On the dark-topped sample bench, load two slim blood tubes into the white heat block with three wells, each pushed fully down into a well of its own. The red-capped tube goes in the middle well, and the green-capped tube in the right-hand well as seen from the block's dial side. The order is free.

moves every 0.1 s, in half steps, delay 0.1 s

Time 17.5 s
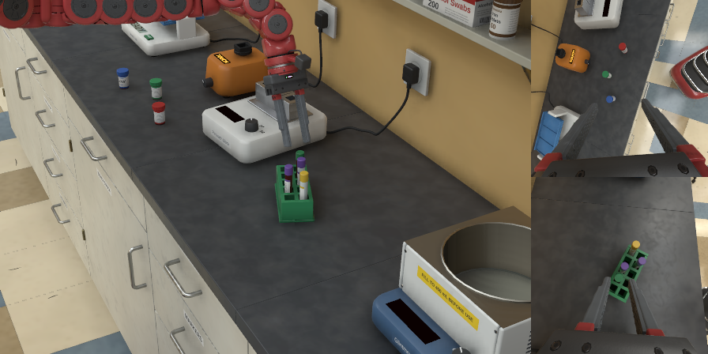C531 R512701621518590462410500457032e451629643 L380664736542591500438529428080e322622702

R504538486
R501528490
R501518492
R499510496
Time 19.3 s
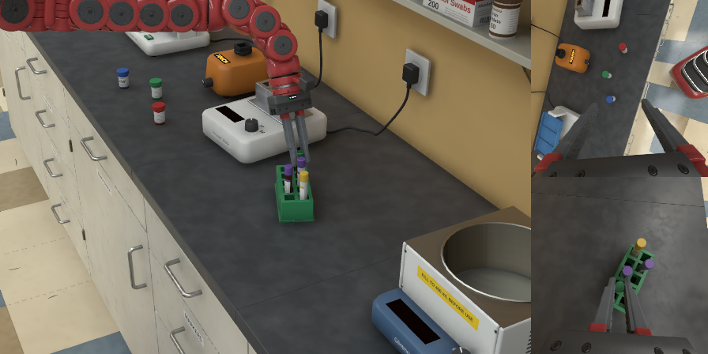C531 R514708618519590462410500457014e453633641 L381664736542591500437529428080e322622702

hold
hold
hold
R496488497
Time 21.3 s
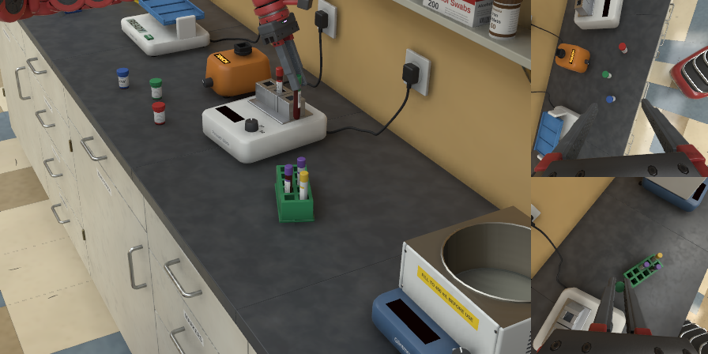C531 R514674643536591478448500415014e439616653 L381664736542591500437529428080e322622702

R496486584500452500500e486514516
R495490582502450500500e491524507
R494496584502450500500e495528505
R492502584502450500500
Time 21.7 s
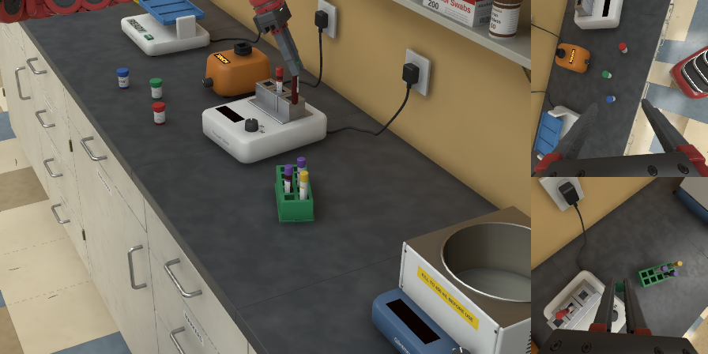C531 R513673657540591488473500404014e437619655 L380664736542591500438529428080e322622702

R494502584500450500500
R492506584502452500500
R493510580502454500500
R492516570502460498500
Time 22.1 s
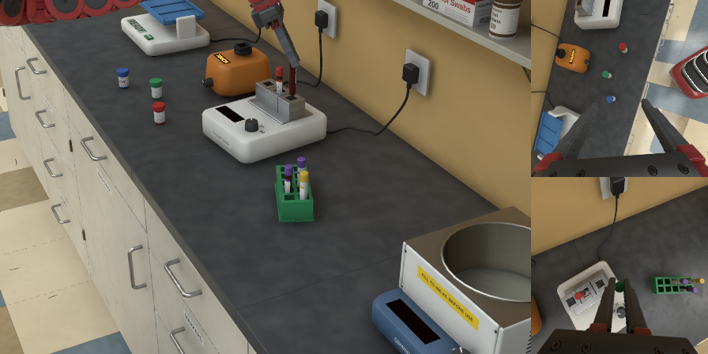C531 R513674670542591498497500400014e437620657 L380664736542591500438529428080e322622702

R494518560500468498500
R494518546500478498500e507524511
R494518531500488500500e509524507
R495514520
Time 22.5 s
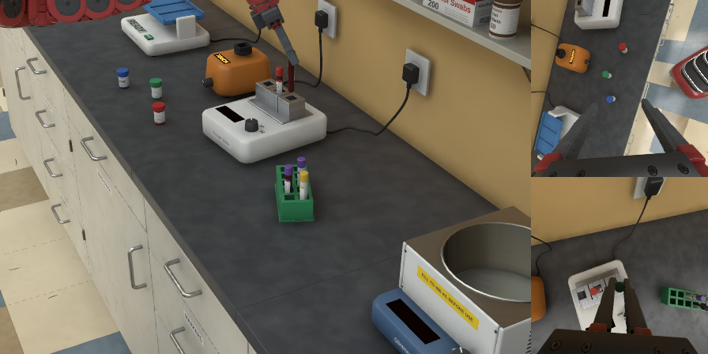C531 R512677679542591506514500401014e437623658 L381664736542591500437529428080e322622702

R497510510
R497502504
hold
hold
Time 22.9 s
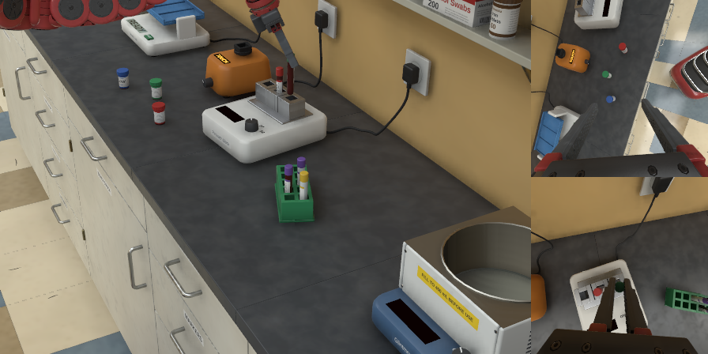C531 R512680681541591506515500401014e438626658 L381664736542591500438529428080e322622702

R496496499
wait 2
R498496500
R502498502
R502500502
R502506500
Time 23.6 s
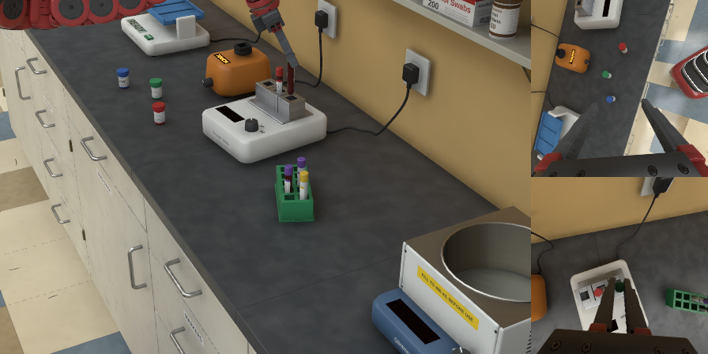C531 R512680682541591506516500401014e438626659 L381664736542591500437529428080e322622702

R498510498
R497512495
R497512495
R496512497
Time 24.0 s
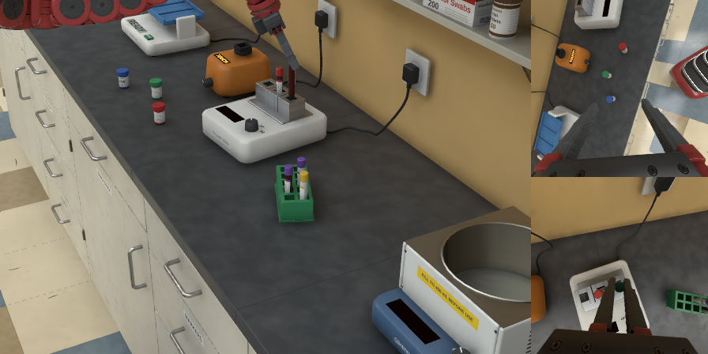C531 R513681682541591506515500401014e438626659 L381664736542591500438529428080e322622702

R496512497
R496512499
R498512498
R498510500
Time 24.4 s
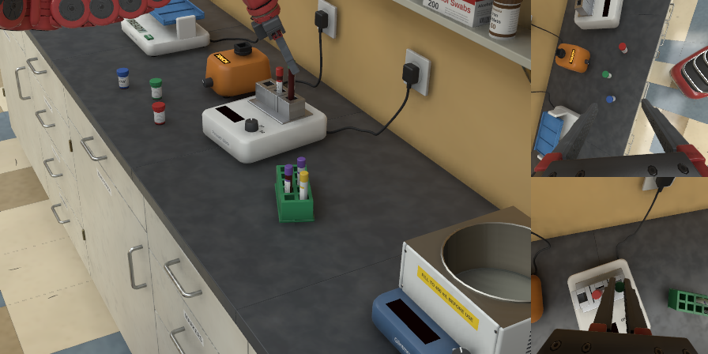C531 R512684682541591506515500401014e438628659 L381664736542591500438529428080e322622702

R498510498
R496510497
R496512497
R496512497
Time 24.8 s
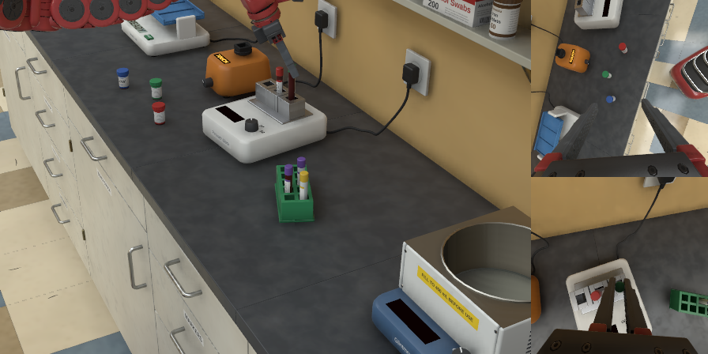C531 R513686682541591506515500401014e438629659 L381664736542591500438529428080e322622702

R496512497
R496512497
R496512497
R496512497
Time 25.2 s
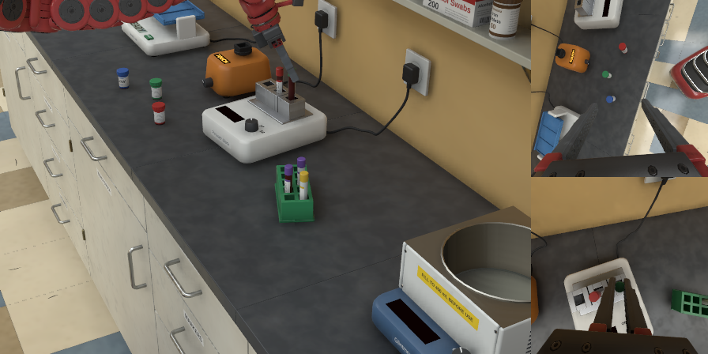C531 R513689682541591506515500401014e438631658 L381664736542591500438529428080e322622702

R496512497
R496512499
R496512499
R496510499
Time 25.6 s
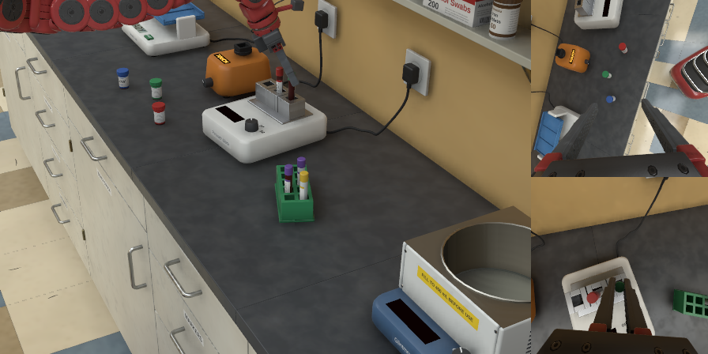C531 R513692682541591506515500401014e438632658 L381664736542591500438529428080e322622702

R496510497
R498512498
R498496498
hold
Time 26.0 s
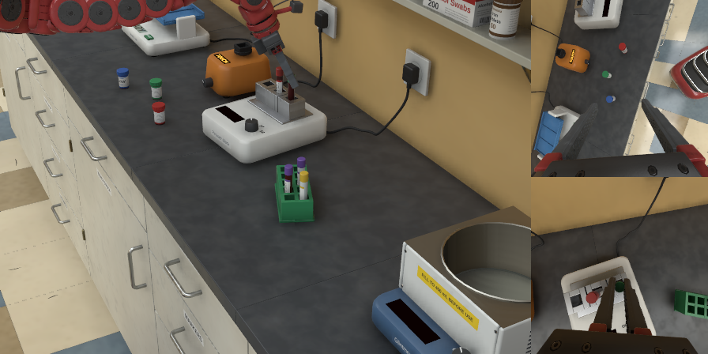C531 R512692682542590507515500401014e438633658 L380664736542591500438529428080e322622702

hold
hold
R496496499
hold
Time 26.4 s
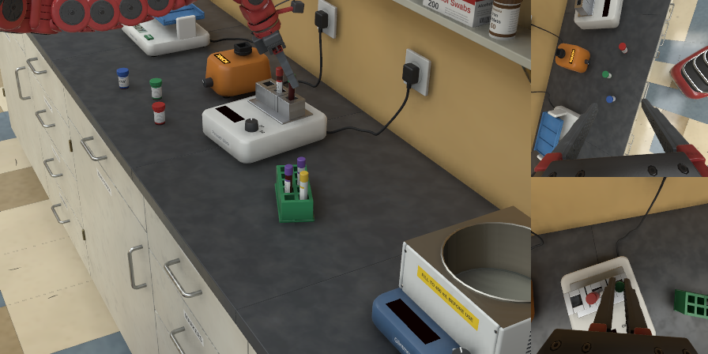C531 R513692682541591506515500401014e438633658 L381664736542591500437529428080e322622702

R496496499500500500518
hold
hold
hold
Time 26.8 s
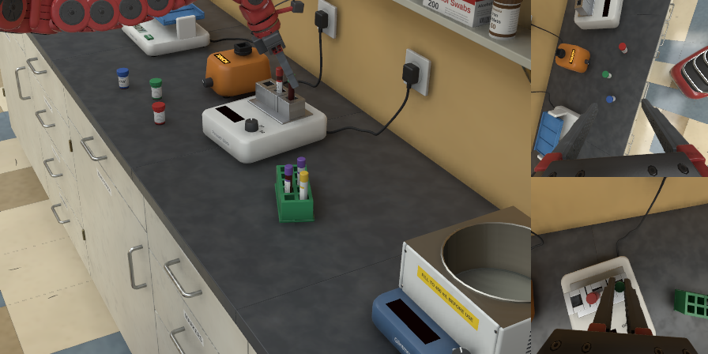C531 R513692682541591506515500401022e438633658 L381664736542591500438529428080e322622702

hold
hold
R496492497
R494486497
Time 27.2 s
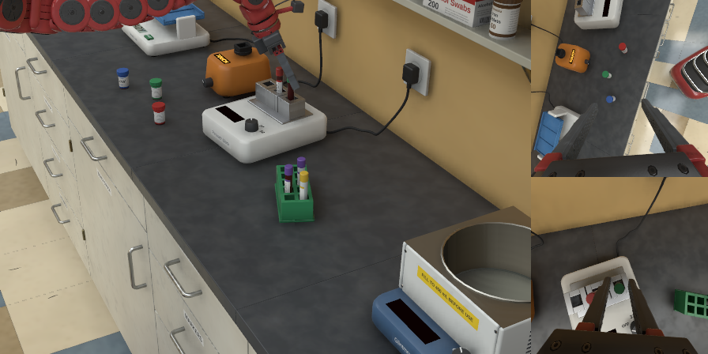C531 R513692682541591506515500401032e438632658 L381664736542591500438529428080e322622702

R490472497
R484456496
R475440494500504500500
R465422491500512500500
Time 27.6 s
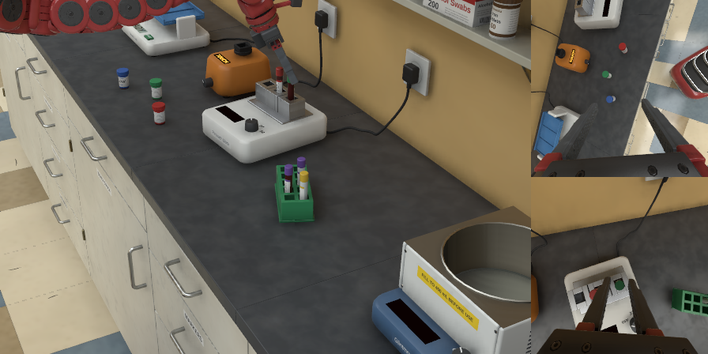C531 R511687682541591506515500401032e437631657 L381664736542591500437529428080e322622702

R453418489500520500540
R443422488500524500540
R443434486500522500540
R447448489500518500535e476484501
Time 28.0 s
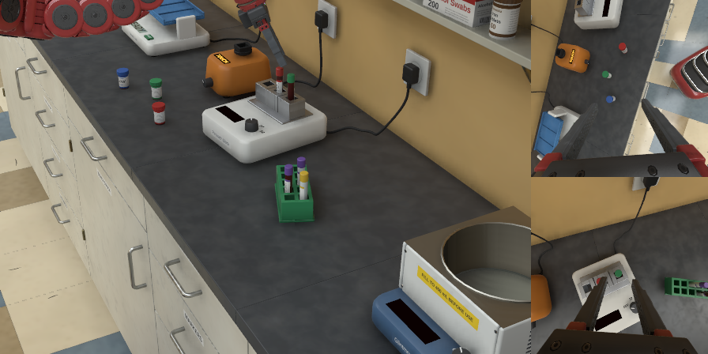C531 R504676681542591503506500400052e434629656 L380664736542591500437529428080e322622702

R459464490500512502500e481484503
R473476494500508502500
R484484496
R490492497
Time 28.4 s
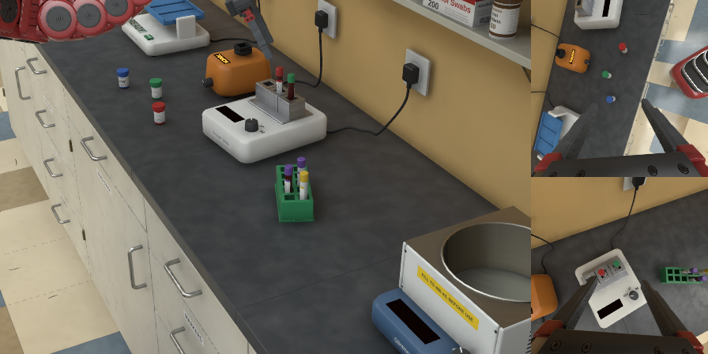C531 R498670679542591500499500400080e431627655 L381664736542591500437529428080e322622702

hold
hold
hold
hold
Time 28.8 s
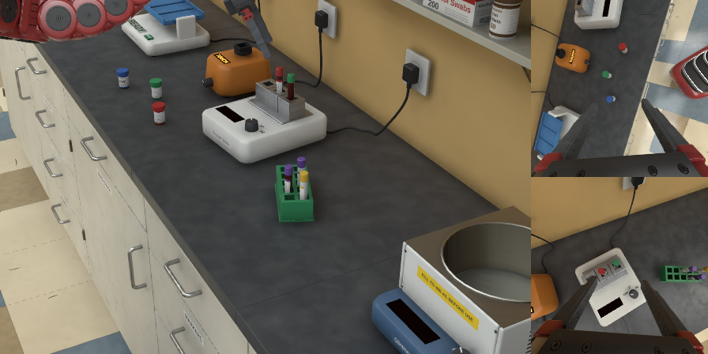C531 R498670679542591499498500400080e431627655 L381664736542591500438529428080e322622702

hold
hold
hold
hold
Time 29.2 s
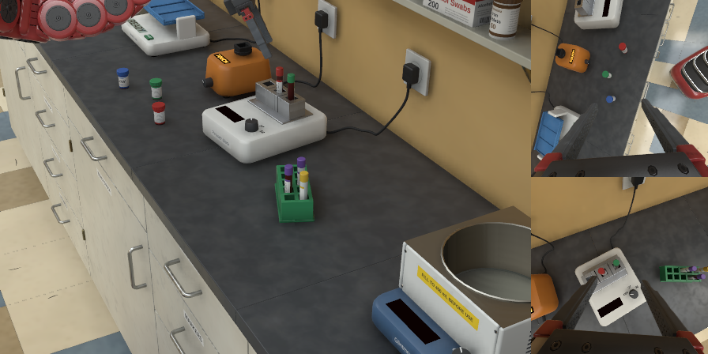C531 R498670679542591499498500400080e431627656 L380664736542591500438529428080e322622702

done
